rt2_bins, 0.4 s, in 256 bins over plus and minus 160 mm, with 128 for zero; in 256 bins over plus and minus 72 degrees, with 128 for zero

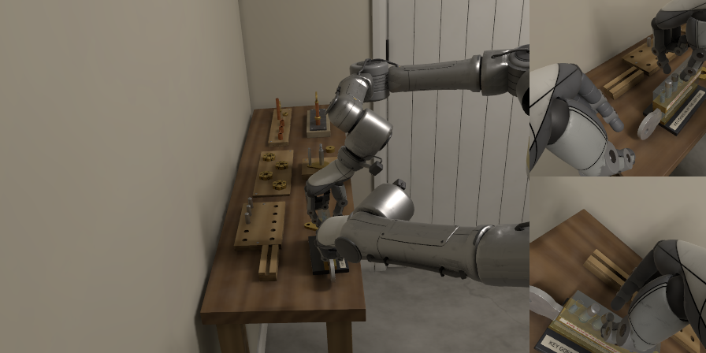R 598 29 115, 0 -1 -100, 100 9 0, 7, tips 16 34 134, 17 68 136, 7 47 74, -11 44 67. L 558 189 136, -16 -38 -91, -92 39 0, 12, tips 15 -31 134, 16 -71 136, 7 -47 80, -11 -44 71. Base. Camera 579 1118 810, 12 -88 -46, -99 -8 -10

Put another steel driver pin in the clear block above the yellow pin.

0 164 101 139 128 128 127 235 128 128 128 128 128 128 128 128 130 128 128 129 128 128 128 128 128 128 226 128 128 128 128 128 128 128 128 128 128 128 128 128 128 128
